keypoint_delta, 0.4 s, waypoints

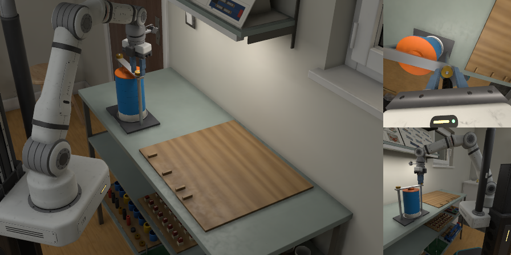R -203 838 1690, 0 100 1, 79 1 -62, 35. Base. Camera 1099, 0 54 84, 100 0 0

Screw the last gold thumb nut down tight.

R499501500529499479474499522 B500500500
